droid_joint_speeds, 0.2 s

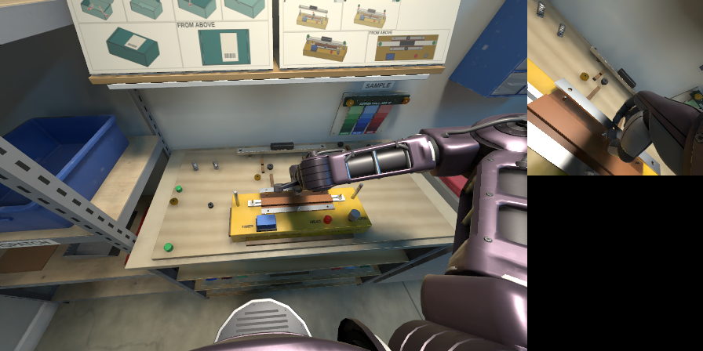R joints 104 46 -118 132 46 -73 95, 450 -125 109, 0 -5 -100, 100 1 0, 5, tips 15 26 91, 15 50 93, 6 38 54, -8 35 49, -18 34 44. Torso joints 685. Base. Camera 129 -8 543, 66 -4 -75, -7 -100 0

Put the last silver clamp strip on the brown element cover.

[0.09, -0.11, -0.14, -0.03, 0.05, 0.00, -0.02, 1.00, 0.000, 0.000, 0.000, 0.000, 0.000, 0.000, 0.000, 0.000, 0.000, 0.000, 0.000, 0.000, 0.000, 0.000, 0.000, -0.002, 0.000, 0.000, 0.00]
